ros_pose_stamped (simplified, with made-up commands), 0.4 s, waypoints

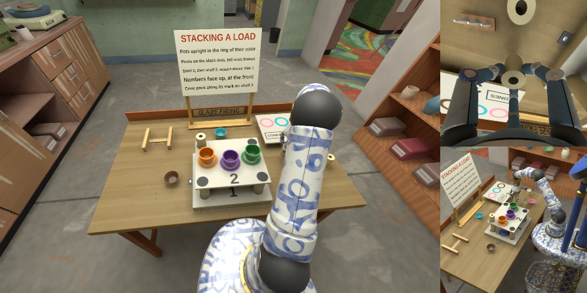R 532 -236 105, 1 0 -100, 20 98 0, 35, tips 0 -26 146, 21 12 146, -23 13 146. Base. Head -6 49. Camera 18 143 738, 66 -7 -75, -10 -99 0
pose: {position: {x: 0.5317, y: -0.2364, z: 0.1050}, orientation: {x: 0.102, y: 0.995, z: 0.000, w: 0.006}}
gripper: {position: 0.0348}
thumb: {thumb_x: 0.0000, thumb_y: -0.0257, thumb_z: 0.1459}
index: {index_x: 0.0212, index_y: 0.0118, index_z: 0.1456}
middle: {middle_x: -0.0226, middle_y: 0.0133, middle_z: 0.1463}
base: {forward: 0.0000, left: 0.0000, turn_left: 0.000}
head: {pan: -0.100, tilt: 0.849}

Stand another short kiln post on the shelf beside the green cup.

pose: {position: {x: 0.5337, y: -0.1980, z: 0.1922}, orientation: {x: 0.102, y: 0.995, z: 0.001, w: 0.005}}
gripper: {position: 0.0197}
thumb: {thumb_x: 0.0000, thumb_y: -0.0152, thumb_z: 0.1414}
index: {index_x: 0.0087, index_y: 0.0053, index_z: 0.1401}
middle: {middle_x: -0.0076, middle_y: 0.0033, middle_z: 0.1392}
